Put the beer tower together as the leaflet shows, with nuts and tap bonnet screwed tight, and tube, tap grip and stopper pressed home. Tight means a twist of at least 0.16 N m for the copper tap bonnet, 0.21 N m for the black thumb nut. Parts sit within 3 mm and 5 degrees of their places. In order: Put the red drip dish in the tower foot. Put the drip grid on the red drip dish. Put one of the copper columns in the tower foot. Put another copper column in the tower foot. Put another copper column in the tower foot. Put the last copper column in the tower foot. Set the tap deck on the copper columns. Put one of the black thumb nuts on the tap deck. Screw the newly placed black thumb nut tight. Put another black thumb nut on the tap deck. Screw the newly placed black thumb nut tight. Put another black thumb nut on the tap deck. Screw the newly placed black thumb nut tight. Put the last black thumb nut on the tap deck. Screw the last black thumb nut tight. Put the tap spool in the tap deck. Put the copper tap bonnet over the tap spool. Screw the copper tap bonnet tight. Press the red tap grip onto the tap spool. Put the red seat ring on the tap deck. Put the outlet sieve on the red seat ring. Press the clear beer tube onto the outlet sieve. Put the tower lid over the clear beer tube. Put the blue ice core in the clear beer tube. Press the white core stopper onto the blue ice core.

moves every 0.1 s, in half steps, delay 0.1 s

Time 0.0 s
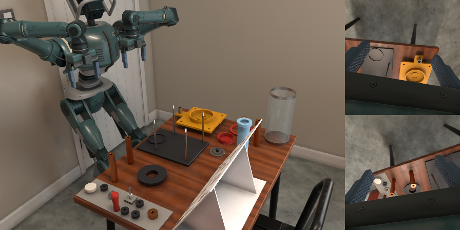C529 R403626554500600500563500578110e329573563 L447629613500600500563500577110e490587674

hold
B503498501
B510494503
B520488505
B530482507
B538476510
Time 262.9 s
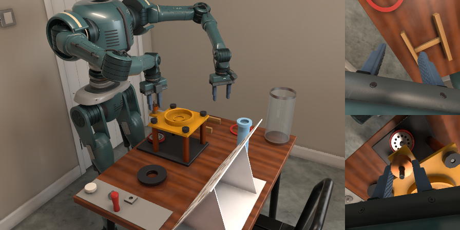C529 R471661558501600499592499539034e448590490 L550671595500600500404500472058e530581659

R505500509503626498500
R507500508503624498500
R510502508502626496500
R511502507502626496500
R513502506502626496500
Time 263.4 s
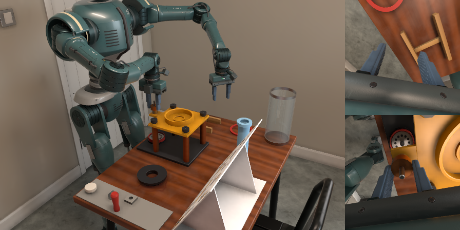C529 R470661559500600498576499435034e445599490 L550670595501600500404500472058e530581659

R515502505501626495500
R515502502501626495500
R514502501501626495500e486532504
R516502500501628495500
R515502498500626496500
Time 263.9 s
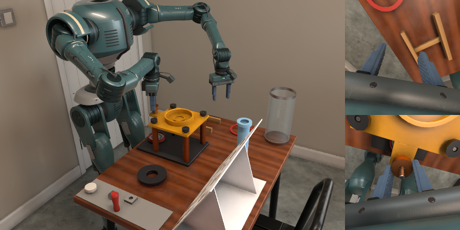C529 R470661560499600500485500401034e442606491 L550670595501600500404500472058e530581659

R516502495500626496500
R515502494500628496500
R512502493498628497500
R511502491499620498500
R509502492499578498500
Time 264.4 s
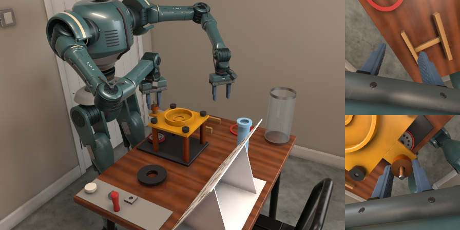C529 R471661561501600501402501480034e437619494 L550670595500600500404500472058e530581659

hold
hold
hold
R507500491496502498511
hold
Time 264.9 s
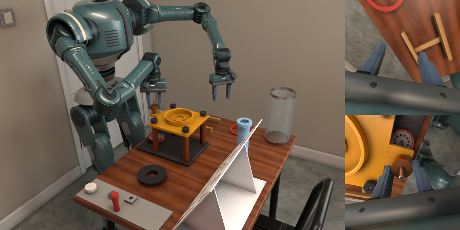C529 R472661561501600502400501503034e436620495 L550670595500600500404500472058e530581659

hold
R499502498500502500500
R500500500500474500500
R500500500500426500500
R502500499500390500500
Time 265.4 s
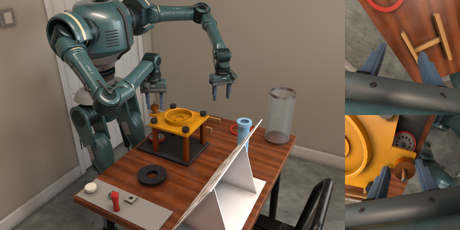C529 R472661560502600501401502490045e437618494 L550671595500600500404500472058e530581659

R500500500498378501500
R500500500497378499500e521454488
R500500500499376498500
R500500500500378500500
R500500500500378500500
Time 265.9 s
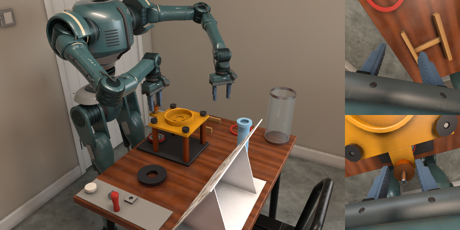C529 R472661560502600500464500407045e442607491 L550671595500600500404500472058e530581659

R500498500500378500500
R500498500500376500500
R500500500498376501500
R500500500498376501500
R501500502500378500500
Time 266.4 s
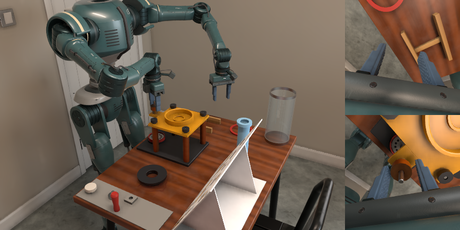C529 R472661559501600500567499426045e446598490 L550671595500600500404500472058e530581659

R501500502500376500500
R500500500499376498500
R500500500499376498500
R500500500500378500500
R500500500498376501500
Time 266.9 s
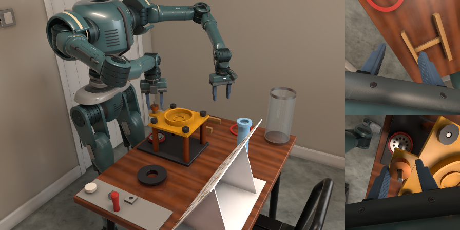C529 R472661560502600500596498529045e448590490 L550671595500600500404500472058e530581659

R500500500498376501500e514466508
R500500500498378501500
R502500499500378500500
R500500500500378500500
R500498500500404500486
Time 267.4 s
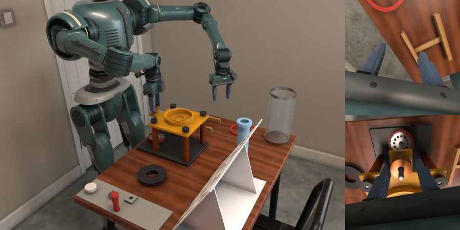C529 R472661559501600501516499599045e451582491 L550671595500600500404500472058e530581659

R500500500500452500500
R500500500500486500500
hold
R501500497500526500500
R501500497500572500496
